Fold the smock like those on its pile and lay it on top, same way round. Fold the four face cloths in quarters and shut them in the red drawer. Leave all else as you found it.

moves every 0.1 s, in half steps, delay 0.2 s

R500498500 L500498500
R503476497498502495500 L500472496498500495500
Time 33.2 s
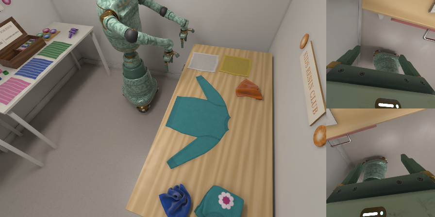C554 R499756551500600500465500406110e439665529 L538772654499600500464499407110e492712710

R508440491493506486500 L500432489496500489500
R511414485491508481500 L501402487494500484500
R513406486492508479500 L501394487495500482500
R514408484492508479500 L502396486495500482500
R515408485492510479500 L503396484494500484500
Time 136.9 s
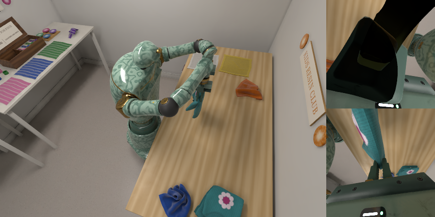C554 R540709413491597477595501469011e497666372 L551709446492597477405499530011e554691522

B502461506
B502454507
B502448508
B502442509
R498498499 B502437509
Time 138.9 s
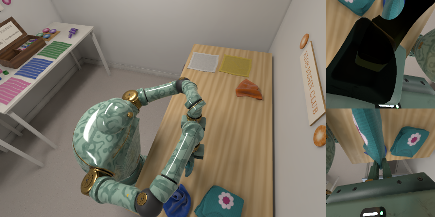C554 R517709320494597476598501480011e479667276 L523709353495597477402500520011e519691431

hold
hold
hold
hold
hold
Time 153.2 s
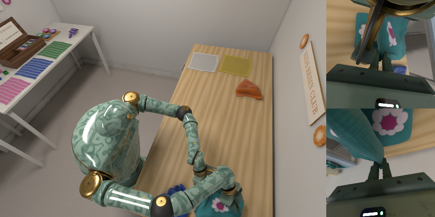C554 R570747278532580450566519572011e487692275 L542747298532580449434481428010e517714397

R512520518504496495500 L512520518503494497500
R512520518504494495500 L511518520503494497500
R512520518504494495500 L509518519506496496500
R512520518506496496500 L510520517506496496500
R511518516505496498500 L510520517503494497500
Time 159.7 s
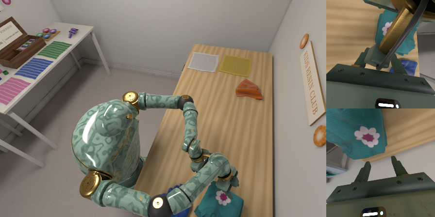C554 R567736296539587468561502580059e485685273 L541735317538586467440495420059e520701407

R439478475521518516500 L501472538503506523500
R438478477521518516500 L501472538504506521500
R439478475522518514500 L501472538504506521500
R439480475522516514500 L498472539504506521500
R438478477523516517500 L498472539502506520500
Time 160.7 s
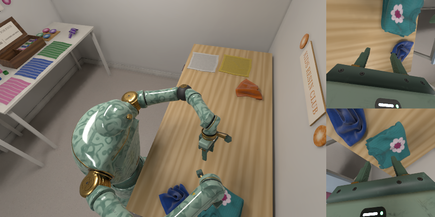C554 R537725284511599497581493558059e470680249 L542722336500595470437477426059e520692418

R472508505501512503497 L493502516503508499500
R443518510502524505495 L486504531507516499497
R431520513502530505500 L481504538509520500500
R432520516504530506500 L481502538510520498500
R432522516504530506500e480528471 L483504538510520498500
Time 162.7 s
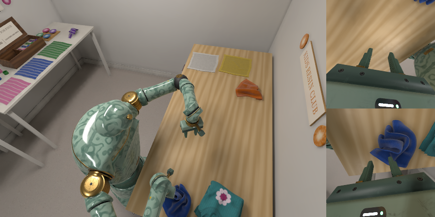C554 R484754298500600500596500472043e455705232 L523729370499600497402498481046e515693441

L497500501
hold
hold
L500498500
hold
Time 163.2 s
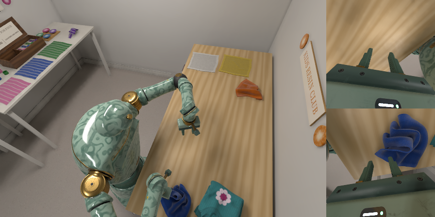C554 R480758299499600500594501465043e455708232 L521729373500600499401500488046e515694443

hold
hold
R495520502
R491542505499500497500
R491552505
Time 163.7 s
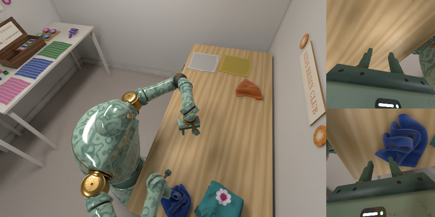C554 R480758299500600500594501465043e455708232 L521729373500600499401500488046e515694443

R491552505
R495550502
R497544501
R500526500
hold
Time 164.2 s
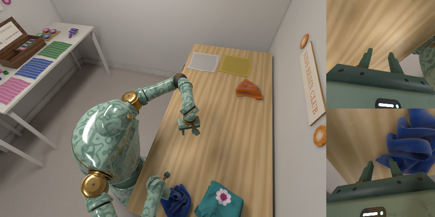C554 R478772300500600500594500465043e454715232 L521729373500600499401500488046e515694443

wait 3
R498500499
R498502499
R497504501
R499504502
R500504500
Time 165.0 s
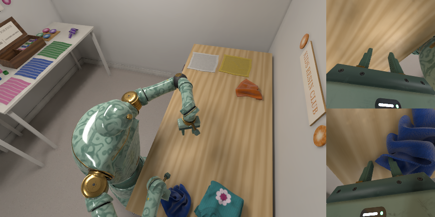C554 R478775300500600500594500465043e453717232 L521729373500600499401500488046e515694443

R500504500
R500504500
R500504500
R498504499
R498504499
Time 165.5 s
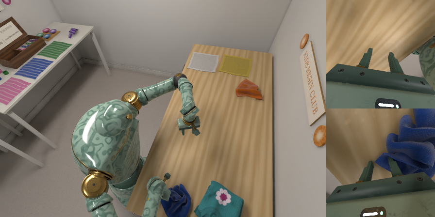C554 R478776300500600500594500465043e453718232 L521729373500600499401500488046e515694443

R500504500
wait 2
R498504499
R500504500499500502496
hold
R500504500500500500494
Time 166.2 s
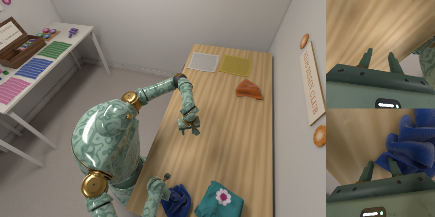C554 R478776300501600500594499465041e453718233 L521729373500600499401500488046e515694443

R501504498
R501504498501500503494
R503504499
R503504499499500502495
R503504499500500500500
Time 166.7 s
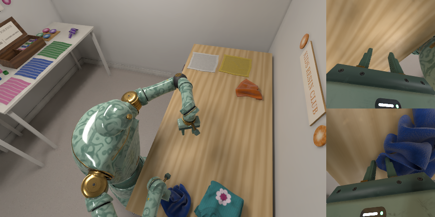C554 R479776300500600500594499465027e453718233 L521729373500600499401500488046e515694443

R501502498500500500494
R503504499
R503504499500500500492
R503504499500500500492
R503504499
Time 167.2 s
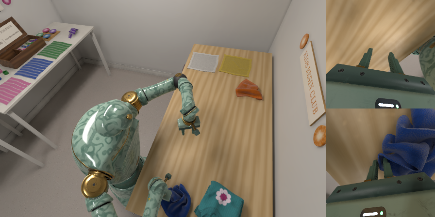C554 R480776300501600500594499465015e453718233 L521729373500600499401500488046e515694443

R503504497
hold
hold
hold
hold
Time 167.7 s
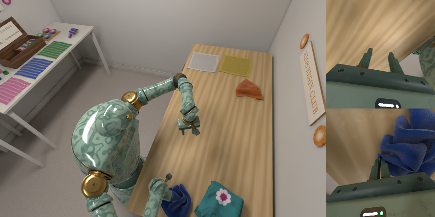C554 R480776300501600500594499465006e453718233 L521729373500600499401500488046e515694443

R502470501 L498500504502506501500
R502438501 L499498508503512499500
R499420502501500503500 L497498512501514498500
R498420504 L496498514500514500500
R500424504 L499500513500512500500
R502430505 L500500511500510500500
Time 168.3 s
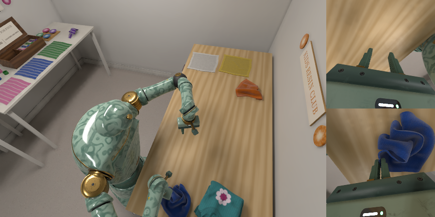C554 R481761300500600500594500465006e455710232 L521729375500600500400500498046e514694445

R501434507 L500498509500508500500
R501436507 L500498509500508500500
R502436505 L500500511500508500500
R502434505 L500500511500508500500
R502434505 L500500511500508500500
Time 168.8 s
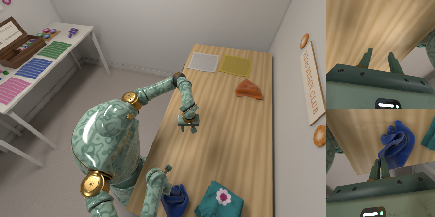C554 R482745301500600500594500465006e458703234 L521729377500600500400500505046e514695446

R502434505 L500500509500508500500
R502434505 L500498509500508500500e495496511
R504434506 L500498509500508500500e494488508
R509434508 L501498512500508500500
R518432510 L503498514500508500500
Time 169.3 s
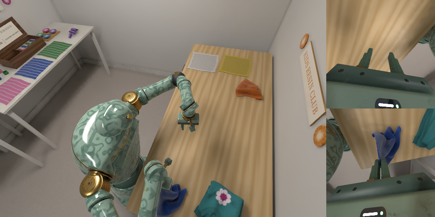C554 R482728303500600500594500465006e460692236 L521729380500600500401500513046e513695449

R522430510 L503500514500508500500
R522428510 L503500512500508500500
R520430509 L503500512500508500500
R520430509 L503500514500508500500
R522430510 L504500515500508500500
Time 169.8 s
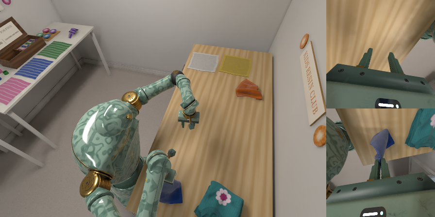C554 R488709305499600500594500465006e462680241 L522729383500600500402500520046e511695452

R519430511 L505498513501506498500
R519430511 L503498512501508498500e493494512
R518434508 L503498512500508500500e493492512
R513458506 Le496498509
hold
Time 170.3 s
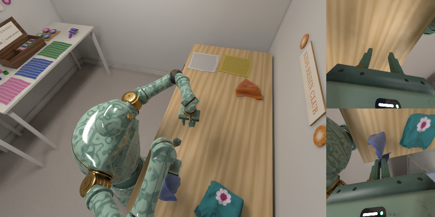C554 R493691307499600500594501465006e462666248 L524729387500600500404500527046e509695455

hold
hold
hold
hold
R498500499
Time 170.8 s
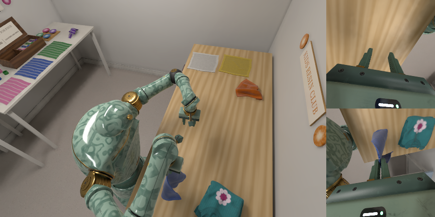C554 R495687308500600500594500465006e461662251 L524729387500600500404500528046e509695455

hold
hold
hold
hold
hold
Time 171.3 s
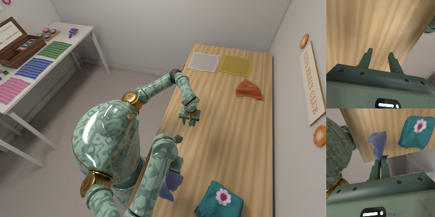C554 R495687308500600500594500465006e461662251 L524729387500600500404500528046e509695455

hold
hold
hold
hold
B500503500
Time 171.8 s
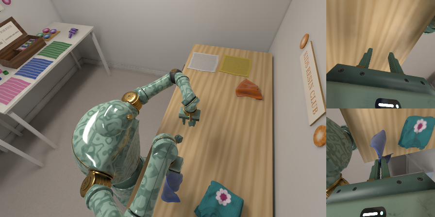C554 R495687308500600500594500465006e461662251 L524729387500600500404500528046e509695455

B500509499
B500516498
B499523497
B499528496
B499534495
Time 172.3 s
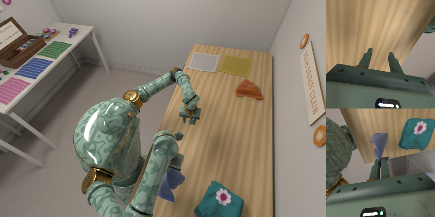C554 R495687312500600500593500464006e461662254 L525729391500600501404500529046e510695458

B499539495
B499544495
B499548494
B499552493
B499556493
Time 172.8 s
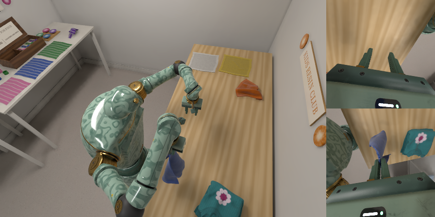C554 R499687330500600500593500463006e464662272 L530729409500600500405500530046e516695475

B499559493
B499561492
B499563492
B499564492
B498565492
